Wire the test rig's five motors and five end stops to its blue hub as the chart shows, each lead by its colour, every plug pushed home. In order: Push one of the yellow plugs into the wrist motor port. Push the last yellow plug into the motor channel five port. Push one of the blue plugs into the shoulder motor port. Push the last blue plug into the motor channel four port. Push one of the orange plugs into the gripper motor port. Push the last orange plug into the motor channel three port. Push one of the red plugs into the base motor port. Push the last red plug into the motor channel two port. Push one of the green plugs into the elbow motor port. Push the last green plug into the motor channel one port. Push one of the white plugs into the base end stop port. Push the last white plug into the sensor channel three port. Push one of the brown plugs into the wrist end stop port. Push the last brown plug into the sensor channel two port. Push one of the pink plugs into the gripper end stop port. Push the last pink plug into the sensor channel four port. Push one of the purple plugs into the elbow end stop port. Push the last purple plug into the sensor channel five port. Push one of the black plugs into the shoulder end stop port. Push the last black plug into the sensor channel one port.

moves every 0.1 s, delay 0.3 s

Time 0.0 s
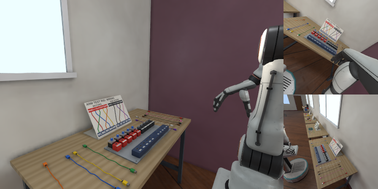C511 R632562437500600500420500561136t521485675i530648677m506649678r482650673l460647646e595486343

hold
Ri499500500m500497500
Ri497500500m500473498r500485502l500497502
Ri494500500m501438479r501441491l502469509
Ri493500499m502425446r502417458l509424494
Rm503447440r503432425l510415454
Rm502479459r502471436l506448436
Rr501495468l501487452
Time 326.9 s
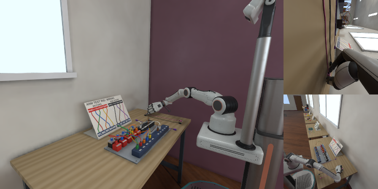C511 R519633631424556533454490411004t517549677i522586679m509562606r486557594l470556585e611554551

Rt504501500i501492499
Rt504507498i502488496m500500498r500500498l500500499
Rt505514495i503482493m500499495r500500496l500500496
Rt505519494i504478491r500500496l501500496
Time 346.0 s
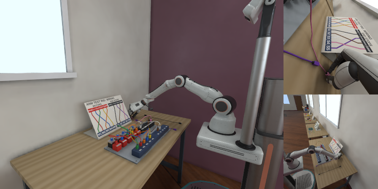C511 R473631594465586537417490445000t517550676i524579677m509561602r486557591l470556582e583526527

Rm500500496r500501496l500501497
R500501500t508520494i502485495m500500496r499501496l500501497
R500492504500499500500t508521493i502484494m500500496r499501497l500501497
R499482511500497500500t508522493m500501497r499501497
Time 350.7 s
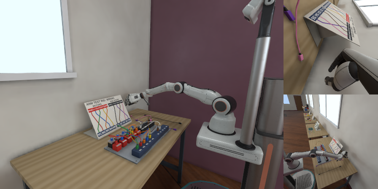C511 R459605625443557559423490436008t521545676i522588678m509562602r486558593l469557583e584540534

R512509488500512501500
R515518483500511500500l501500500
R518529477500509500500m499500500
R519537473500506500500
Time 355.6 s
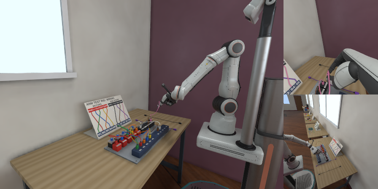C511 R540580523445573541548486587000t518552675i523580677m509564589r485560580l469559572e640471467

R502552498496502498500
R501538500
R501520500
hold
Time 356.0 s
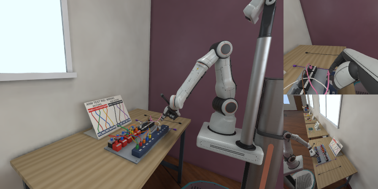C511 R546603514454580538563499578000t518552675i523580677m509564589r486561579l469559572e621473466

R501500500t505520493i503481493
Rt504513496i502488496m500501500r500501499
Rt504508498i501493498
hold
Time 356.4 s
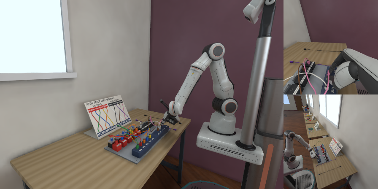C511 R547613514455581537563500578000t518552675i523580677m509564589r486561579l469559572e610476465

hold
R500499502
hold
hold
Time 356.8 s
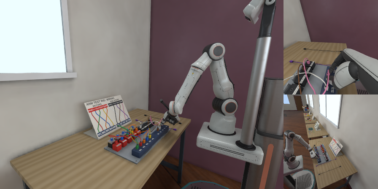C511 R547614514455581536563500578000t520551676i523581677m509564588r486561579l469559572e611476465

hold
R501501500
R501503500
R500505500
R500505500t501509498
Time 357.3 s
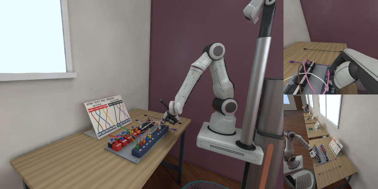C511 R547613514455581536563500578000t520551676i523581677m509564588r486561579l469559572e611476466

R501503500
R501502500
R501502501
R500503501
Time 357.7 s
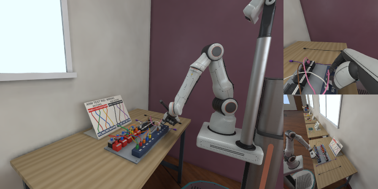C511 R546615514455581537563500578000t520551676i523581677m509564588r486561579l469559572e608477465

Rt502510497i502491497
Rt502512496i502488496
Rt502515495i502486495
Rt502517494i502484494
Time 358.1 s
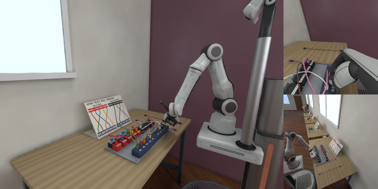C511 R547616514455581537563500578000t519551676i523581677m509564588r486561579l469559572e608477465

Rt503522492i503479491
R501503501t504527490i505474489
R500505501t505528489i505473488
R500506501
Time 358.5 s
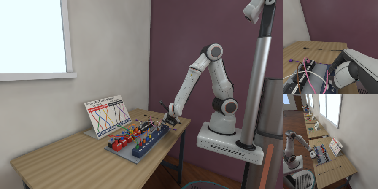C511 R546616514455581536563500578000t519552676i523580677m509564589r486561579l469559572e607477465

R500506502
R501508502
R501509501
R500509501
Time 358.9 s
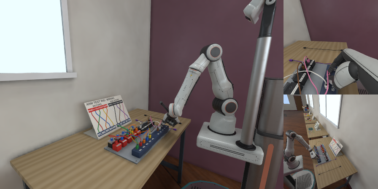C511 R546617514455581537563500578000t518553675i524580677m509564589r486561579l469559572e606477465

R500508501
hold
hold
R499504502t504520493i503479492
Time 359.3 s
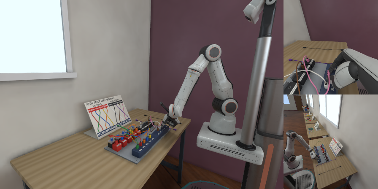C511 R547618514454581537563500578000t518553675i524580677m509564589r486561579l469559572e605478465

R499501502t502507498i501493498
R499499502t500499500i500501500
R500497501t500499500i500501500
R500497501t501499500i500501500
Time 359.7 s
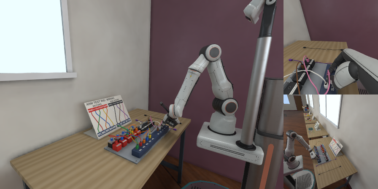C511 R547619514454581537563500578000t519553675i524580677m509564589r486561579l469559572e605478465

R501495500t501498500i500501500
R504486496t501498500i500502500
R507474492i499502499
R507463492t501498500m500500503r500499502l500499502
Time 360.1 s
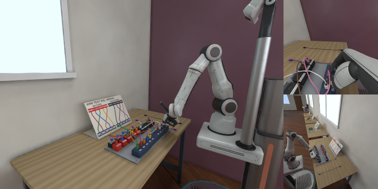C511 R546618514455581536563500578001t518551675i524583678m509564589r486561579l469559572e606477465

R504455495501499500500t502497500i499502500m500500506r500498506l501498505
R492455506506493498500t502497501i499502501m500498510r500495507l500498504
R478459518513485495500i499502501m500495508r500498508l501498507
R467470528519479493500t501498501m499499508l501500505
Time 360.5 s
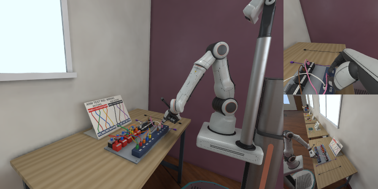C511 R548607511455581536563500578004t519549675i523585677m509564589r486561580l469559573e618473465

R462480532523476493500m499500506r500501505l501500504
R461487533523475493500r500500503l500500502
R462490531522476494500m500500503r500500503l500500502
R464492531522477494500r500499502l500500502
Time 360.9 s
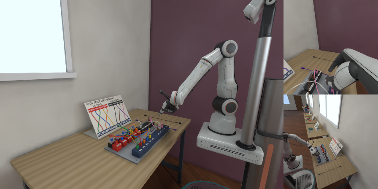C511 R542591516453579539550487586007t520546676i522588678m510561599r486557588l469556580e628472467

R464494530521477493500
R465496530520478493500r500500501l501499501
R466498531519478493500l501499501
R468500530519478493500
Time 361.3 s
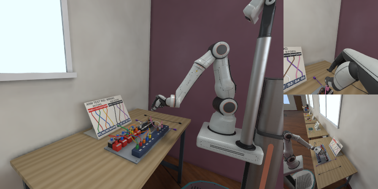C511 R523585533448572546508451587008t521545677i522588678m509561605r486557593l469556583e618474470

R471501529519478493500
R472502528519477493500
R474504527519477492500
R476505527519477492500
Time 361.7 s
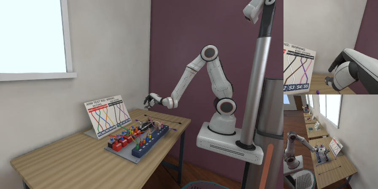C511 R508584547443567547474431567008t521545677i522588678m509561605r486557594l470555585e608477479

R478507526520476492500m499500500
R480509525522475491500
R482511524523474491500
R483513524524474491500i501500500
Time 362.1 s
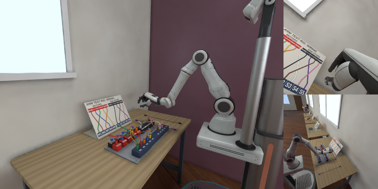C511 R496585560437563545446423532008t521545677i522588678m509561605r486557594l470555585e603483493

R485516523525473490500
R487519521527473489500
R488522521529473488500
R489523520529474488500
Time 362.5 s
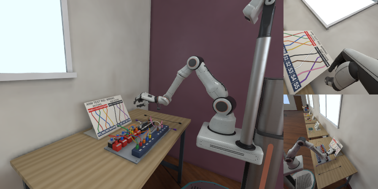C511 R487590570431559541430430482008t521545677i522588678m508561605r486557594l470555585e600492509

R491523519528475488500
R494518514522480490500
R495512510516486493500
R498505505508493496500m499500500
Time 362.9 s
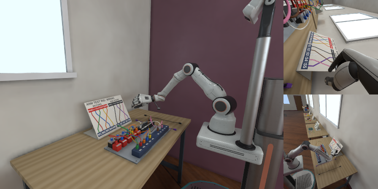C511 R480599579426557537437463431008t521545677i523588678m508561605r486557594l470555585e597504521

hold
R500499499
Rm499500500
hold
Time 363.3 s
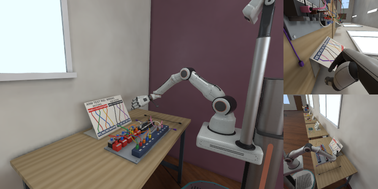C511 R478605584425557534453489413008t521545677i523588678m508561605r486557594l470555585e594511526

Ri501500500
R501498499
R501498498i501501500
Ri501501500m499500500
hold
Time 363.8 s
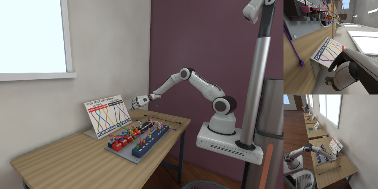C511 R478605584425557534452489413008t521545677i524587678m507562606r486557594l470555585e593511526

R501499499
hold
R504504498i500501500
R512517495501500500500i501501500m499500500
R521532492
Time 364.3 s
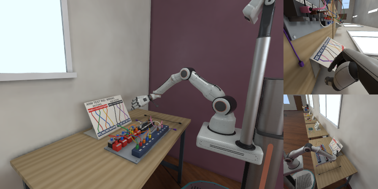C511 R478605584425557534452489413008t521545677i526587678m506562606r486557594l470555585e594511526

R529545490
R529549490
R521543491
R510530494
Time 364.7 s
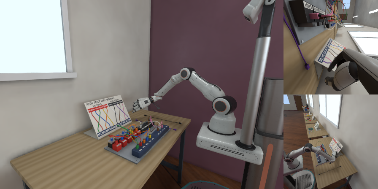C511 R482612582425557534452490413008t521545677i527588678m505562606r486557594l470555585e594511526

R504522498m499500500
R502514500
R501509500500500499500t501500500i498504500m500500499
R501509499t502505499i499498499m501500498r500500498l500500499
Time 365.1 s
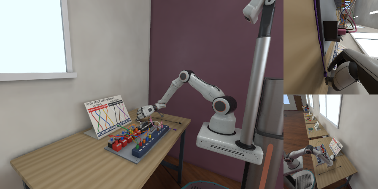C511 R491630578425557534452490413008t521545677i527588678m505562606r486557594l470555585e594517531

Rt503511498i500492498m502499495r500500496l501500496
Rt505516496i502485496m501499495r500500496
Rt505515495i502484495m501500495r500500496l501501496
Rt503509497i501486496m501500496r500500496l501501496
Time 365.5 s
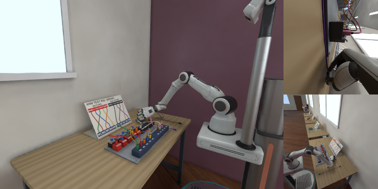C511 R491632578424556534453489413008t518547676i525589677m506562605r486557594l470555584e594519532

Rm501500496r500500496
Rm501500496r500501496l500501497
Ri502486496m501500496r500501496l500501497
Ri501486496m501500496r499501496l500501497
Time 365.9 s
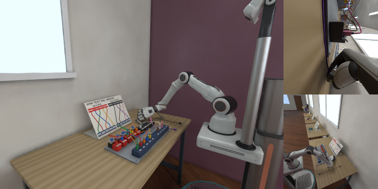C511 R491632578424556534453489412000t520557673i524587677m507562600r486557589l470556580e593519532

Rm501500496r499501496l500501497
R500503501t504512496i502482494m500501496
R500497501t505513496i503480494m500501497r500502498l500501498
R500485501i503480493m500502498l500501499
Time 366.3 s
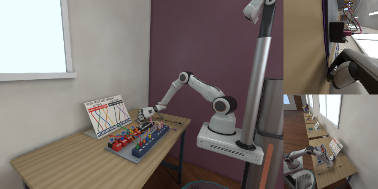C511 R491633577424556534453489412000t519557673i523586677m509562594r486558583l470558575e593519532

R500465500i503483494r500502499
R501446499t503516494r499502499
R502435499t503518493i503483494
R503428498
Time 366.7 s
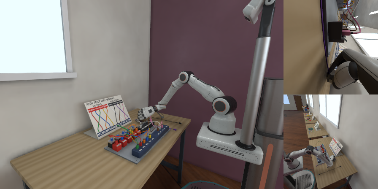C511 R491631578425557534452490413000t520556674i522584677m509563590r486559580l469559572e594518531

R507425496
R513428493
R519432489
R526438485
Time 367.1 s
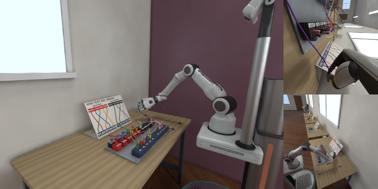C511 R492609578425557535452490413000t520556674i523584677m510564589r485561579l469559572e600501522

R533444481
R539450478
R546457475
R549465473
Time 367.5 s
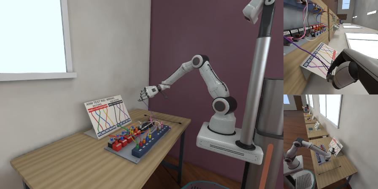C511 R500575573425557535452490413000t520556674i523584677m510564589r485561579l469559572e612486508

R547470474
R543474476
R538479479
R531483483
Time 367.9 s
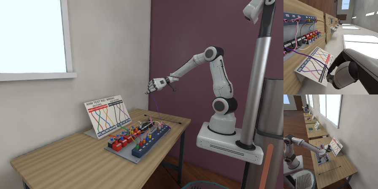C511 R518556562425556535452490413000t520556674i523584677m510564589r485561579l469559572e627475490

R524484487
R517484491t502518494i503482494
R510484494
R507481500499502503500
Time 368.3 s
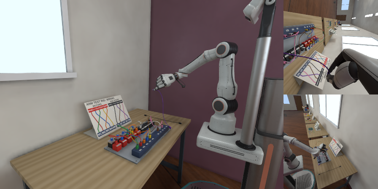C511 R534547552425556535452490413000t520556674i523584677m510564589r485561579l469559572e636471474

R510475508498509513500t502516494i502483494
R514472515496516521500t502514495i502485495
R514475522494520526500
R512480527494522527500t503516494i503483494
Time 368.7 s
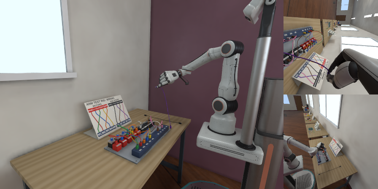C511 R539539549424555535451489413000t520556674i523584677m510564589r485561579l469559572e640471467

R510487532494523527500t503517493i502481493
R508491533494524526500t503518493
R504496534494524523500
R501499533495524520500
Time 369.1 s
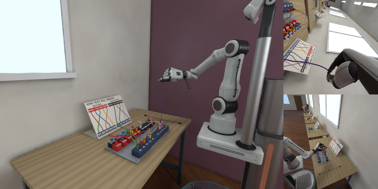C511 R545527559422530554438464431000t519556674i523584677m510564589r485561579l469559572e642471460

R497502533495524517500
R494502533496524515500
R492502532496523513500
R490503532495524511500
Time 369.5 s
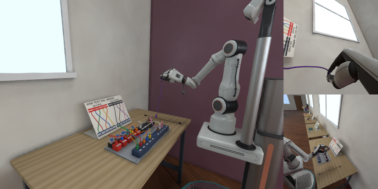C511 R548523572435512575435439454000t519556674i522584677m510564589r485561579l469559572e641471465

R488503533494525510500
R486502533494525509500
R485502533493526508500
R484503533490526509500
